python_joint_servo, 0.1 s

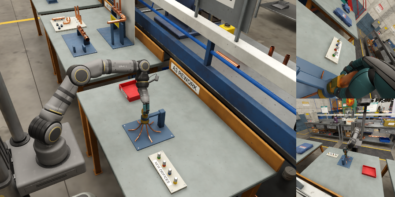R joints -34 48 -37 64 -6 91 115, 527 11 163, 0 0 -100, -38 -93 0, 27, tips 13 20 104, 20 59 105, 5 59 105. Torso joints 520. Base. Camera 64 -849 1024, 38 68 -63, 89 -46 3
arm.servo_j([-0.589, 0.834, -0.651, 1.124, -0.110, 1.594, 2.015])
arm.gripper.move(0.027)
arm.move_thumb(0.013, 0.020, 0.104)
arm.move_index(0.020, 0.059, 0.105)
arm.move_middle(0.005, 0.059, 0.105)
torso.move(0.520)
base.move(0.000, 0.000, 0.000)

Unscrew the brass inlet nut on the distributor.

arm.servo_j([-0.728, 0.567, -0.641, 1.537, -0.354, 1.126, 1.673])
arm.gripper.move(0.012)
arm.move_thumb(0.014, 0.035, 0.101)
arm.move_index(0.019, 0.052, 0.104)
arm.move_middle(0.005, 0.050, 0.102)
